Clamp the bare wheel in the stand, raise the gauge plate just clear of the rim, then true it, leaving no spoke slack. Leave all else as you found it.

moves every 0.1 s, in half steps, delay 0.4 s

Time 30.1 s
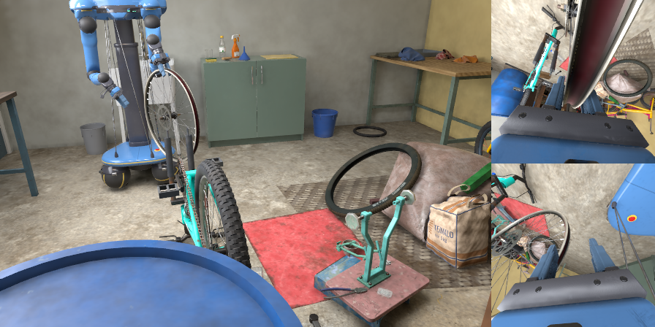C522 R304643878558581493449543575060e229600950 L392585824537585462571500570033e359588907

B498548518
B499543517
B499536515
B499529511
B499522508
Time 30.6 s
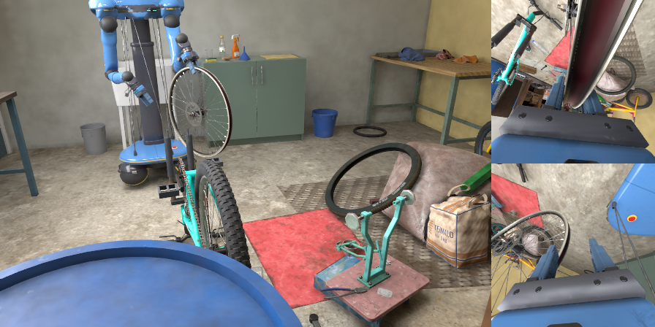C522 R340643889558581497443543570060e259600955 L433585842541585465565500576033e392588921

B499515506
L493490501499500502500 B500507503
hold
L493490501 B502501500
B504502501
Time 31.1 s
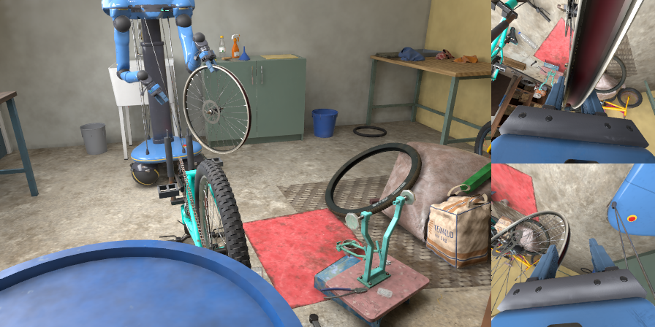C522 R360643897558582500440543567060e274600957 L454585854542585467562500579033e408588930

B506503501
B508504501
B510505501
B512506501
B513507502
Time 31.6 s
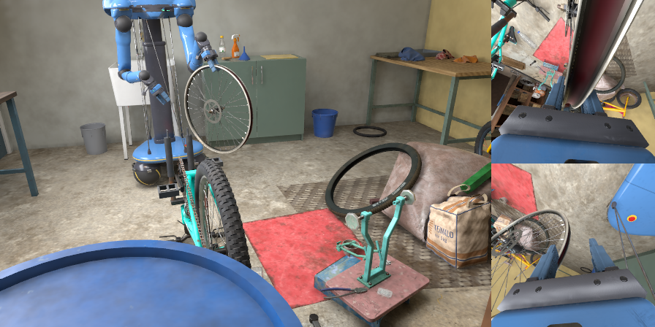C522 R361643896558581500440543567060e275600956 L456585854542585467561500579033e410588929

B515508502
B517508502
B518509503
B520511503
B522512503
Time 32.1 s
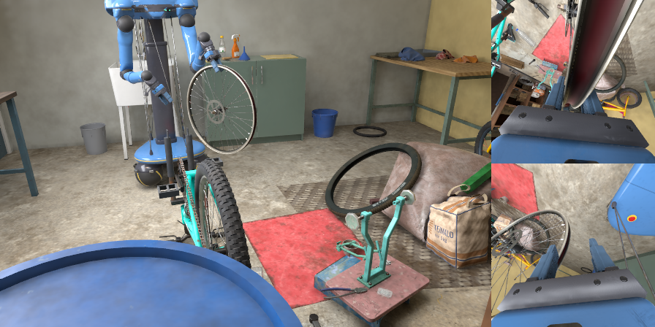C522 R367643892558581501439543567060e281600951 L462585850542585468561500579033e416588924

B524512503
B525513503
B527514503
B528514504
B529515504
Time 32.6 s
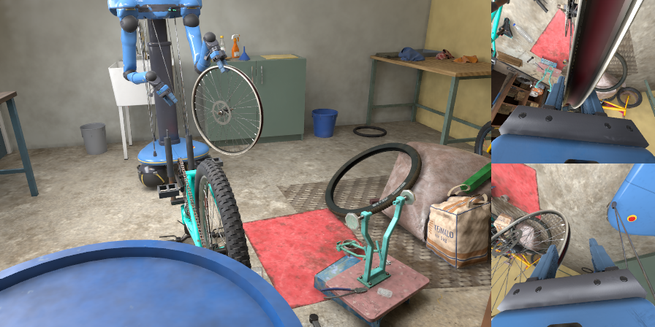C522 R378643884558581501438543566060e291600941 L473585843542585468560500580033e427588916

B531516504
B532516504
B533517505
B534518505
B536518505
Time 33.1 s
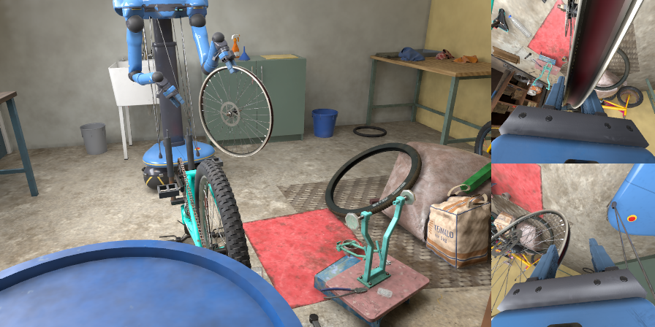C522 R392643872558581502438543565060e305600929 L488585833543585469559500581033e441588906

B537519505
B537520505
B538520505
B540520505
B540520505
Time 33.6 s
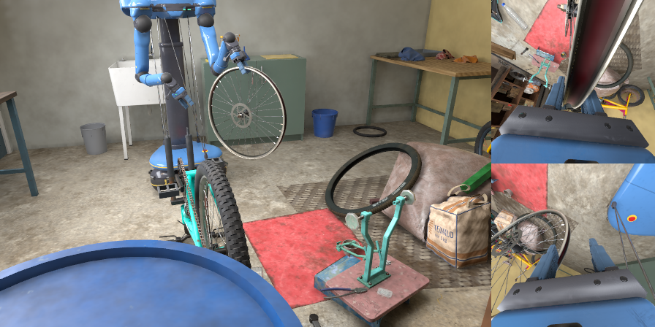C522 R410643859558581503436543564060e322600913 L507585821543585469557500582033e458588893

B540521505
B541521506
B542522506
B542522506
B543522505
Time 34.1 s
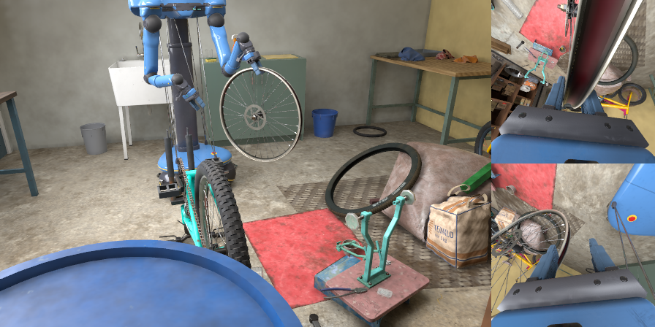C522 R431643844558581504435543563060e342600897 L528585808544585470556500583033e479588879

B543522505
B542522506
B543522506
B543522506
B543522506
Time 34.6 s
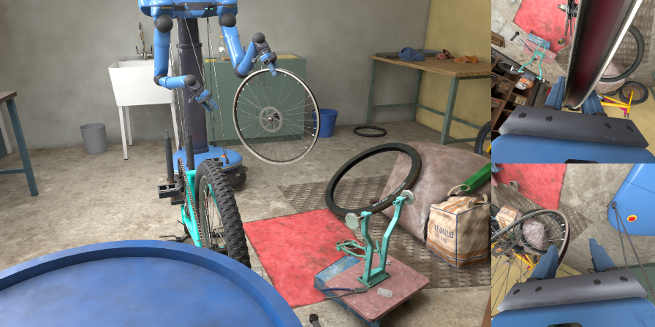C522 R453643829558581506434543561060e364600879 L552585795544585471554500584033e501588864

B543522506
B542522505
B542522505
B542521506
B541521506
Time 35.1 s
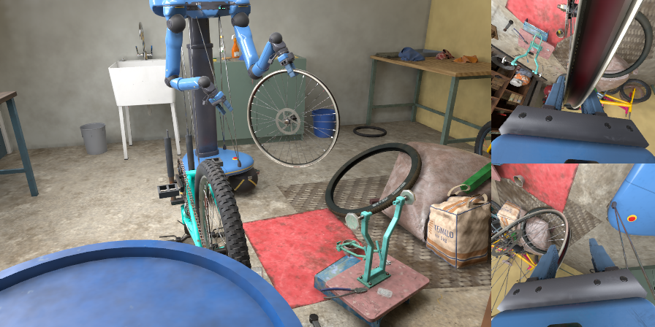C522 R477643813558581507432543560060e386600862 L576585782545585472552500585033e523588850

B540521505
B540521505
B539520505
B538520505
B537519505
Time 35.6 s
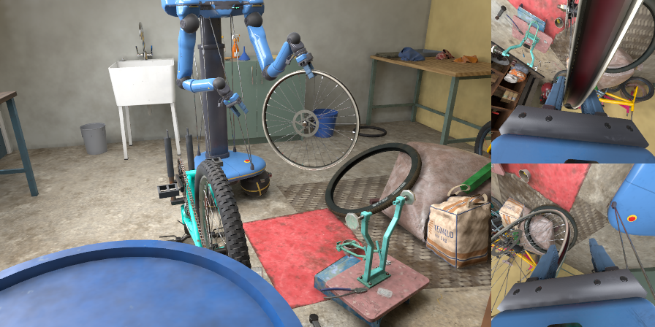C522 R500643799558581508431543558060e408600846 L599585770546585473550500587033e545588837

B537519505
B536518505
B535518505
B533517505
B532517504
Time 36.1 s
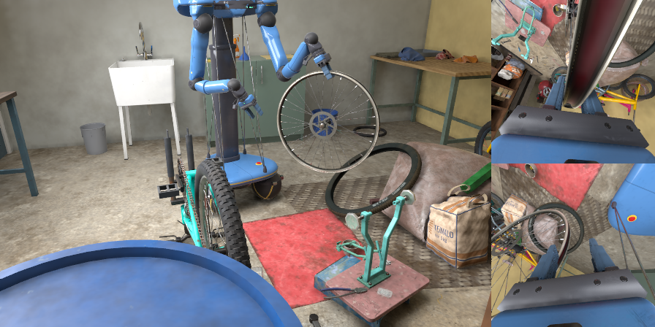C522 R521643786557581509430543557060e429600831 L622585759546585474548500588033e566588825

B530516504
B529515504
B528514504
B527514503
B525513503
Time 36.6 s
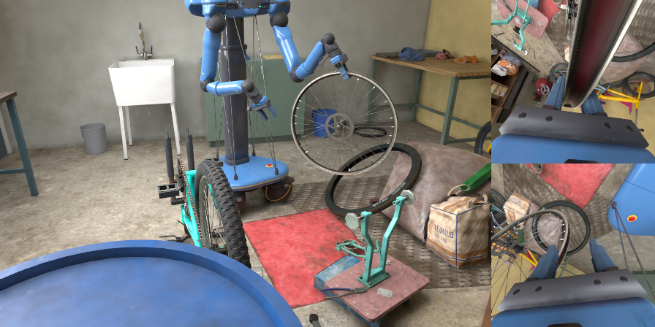C522 R541643776557581510429543556060e447600819 L641585750547585475547500588033e584588816

B523512503
B522511503
B520511503
B519510503
B517509502
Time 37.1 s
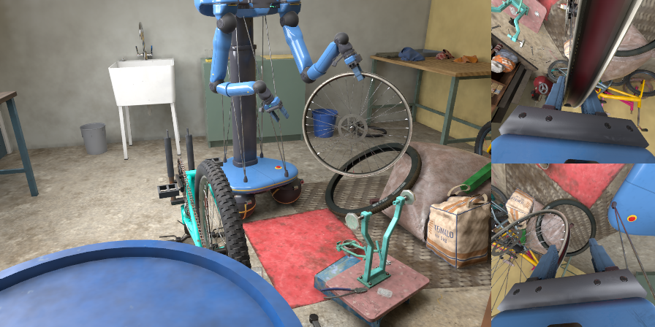C522 R556643767557581511428543555060e461600810 L657585743547585476546500589033e598588808

B515508502
B513507502
B511505501
B509504501
B508503501
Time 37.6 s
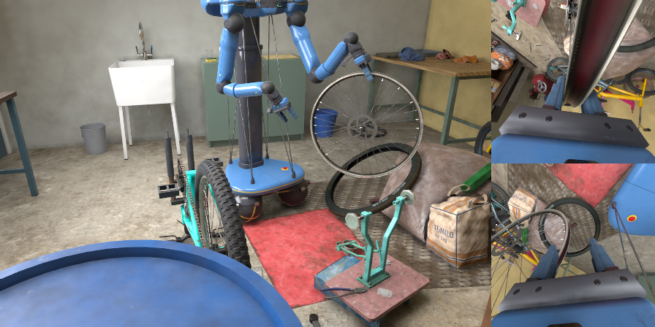C522 R566643762557581512428543554060e471600803 L668585738547585476545500589033e609588803

B507503502
B506502502
L500496500501500498500
hold
hold
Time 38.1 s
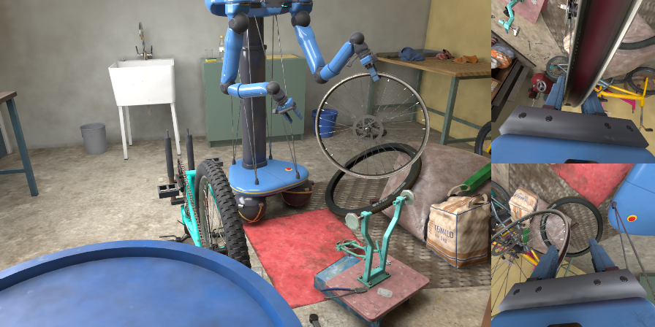C522 R572643759557581512428543554060e476600801 L673585736547585476544501590033e613588801

hold
L497492501499500502500
hold
L498494499501500498500
hold
